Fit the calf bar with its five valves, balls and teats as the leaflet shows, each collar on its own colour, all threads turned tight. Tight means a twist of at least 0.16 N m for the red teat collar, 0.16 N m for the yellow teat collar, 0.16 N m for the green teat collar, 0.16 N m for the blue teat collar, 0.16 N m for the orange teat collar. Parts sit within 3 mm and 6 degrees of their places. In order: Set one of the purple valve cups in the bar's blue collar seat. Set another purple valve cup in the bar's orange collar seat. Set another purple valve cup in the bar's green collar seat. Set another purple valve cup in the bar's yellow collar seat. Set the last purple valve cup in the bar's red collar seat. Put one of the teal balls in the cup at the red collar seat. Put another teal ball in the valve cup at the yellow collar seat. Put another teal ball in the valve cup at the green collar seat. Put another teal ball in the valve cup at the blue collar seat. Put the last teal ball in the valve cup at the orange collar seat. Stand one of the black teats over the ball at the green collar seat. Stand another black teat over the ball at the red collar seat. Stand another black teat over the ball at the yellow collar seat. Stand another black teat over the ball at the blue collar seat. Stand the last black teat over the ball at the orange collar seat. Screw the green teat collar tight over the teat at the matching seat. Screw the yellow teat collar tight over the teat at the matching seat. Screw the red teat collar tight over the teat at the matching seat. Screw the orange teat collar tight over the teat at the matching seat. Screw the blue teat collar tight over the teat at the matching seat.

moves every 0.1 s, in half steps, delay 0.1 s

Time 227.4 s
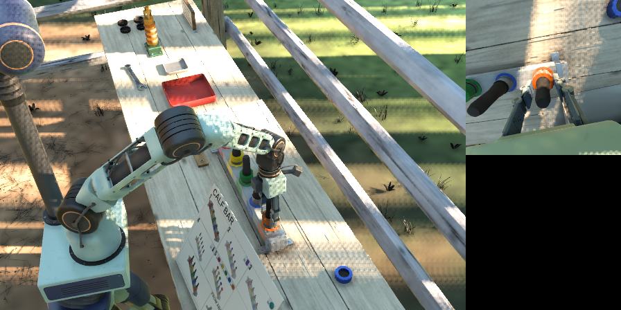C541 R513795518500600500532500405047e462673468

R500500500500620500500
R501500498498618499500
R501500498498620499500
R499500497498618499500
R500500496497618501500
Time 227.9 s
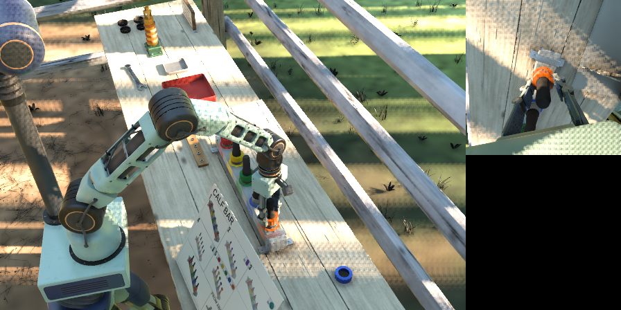C541 R513795519500600501428501430047e459669478

R500500496497620501500
R498500495497618501500
R498500495499618502500
R496500494499620502500
R496500494498618504500
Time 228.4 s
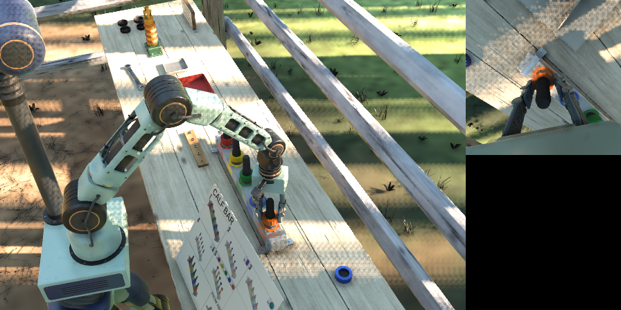C541 R514795519501600501406500535047e455667488

R496500496498620504500
R494500495498620504500
R494500495499618502500
R493500496499618502500
R493500496499618502500
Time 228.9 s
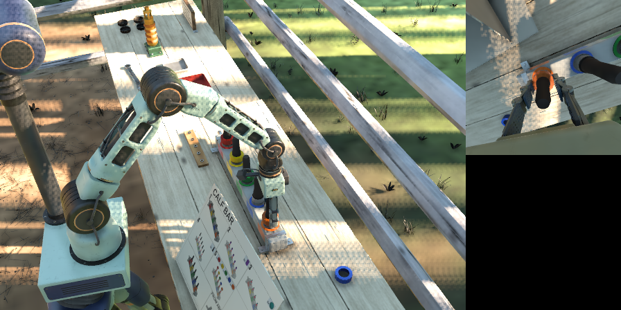C541 R514795519501600500490500600047e451666498

R493500496501620503500
R494500499501620503500
R494500499499618502500
R494500499499618502500
R496500500500618500500
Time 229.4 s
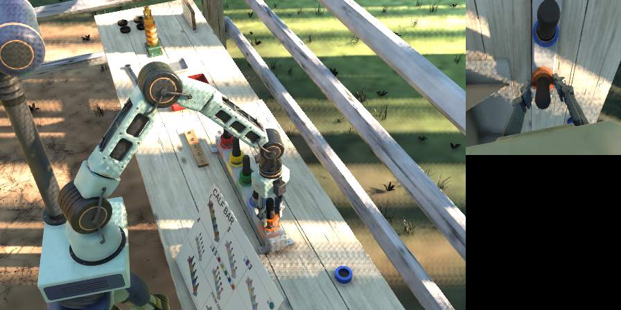C541 R514795518500600500586500552047e448668507

R496500500500618500500
R497500501499618502500
R497500501500618500500
R499500502500618500500
R500498500499610502511
